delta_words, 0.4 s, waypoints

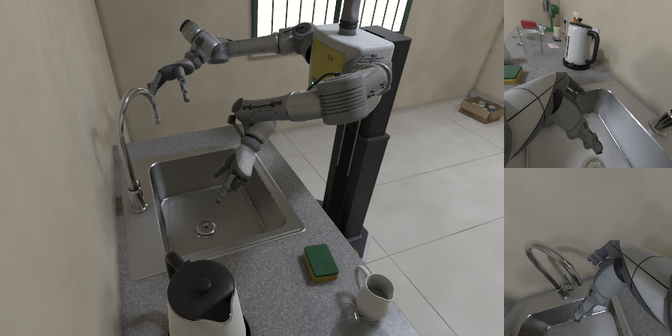R -271 458 991, -5 62 -78, -100 1 8, 104, tips 9 -10 133, 25 112 135, 7 113 135, -11 113 131. L -101 637 755, -69 72 -12, -18 -1 98, 73, tips 9 10 133, 16 -112 134, 7 -47 80, -11 -44 71. Camera 1641, 0 60 80, 100 -1 0

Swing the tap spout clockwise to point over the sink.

R left 2 down 15 near 38 tipaway 2 tipleft 1t500500500 L right 55 up 45 near 66 cw 13 tipleft 1 close 1t500500500i500500500m500500500r500500499
